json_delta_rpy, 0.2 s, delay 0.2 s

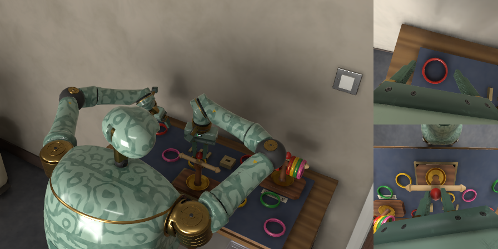R 456 -64 1041, 0 0 -100, -24 97 0, 26. L 679 260 916, 49 -1 -87, 0 -100 1, 95. Base. Camera -607 -587 2085, 70 38 -61, 50 -86 3

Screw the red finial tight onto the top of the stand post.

{"right": {"position": {"x": 0.3, "y": -0.4, "z": -7.5}, "grip": 0.20}}
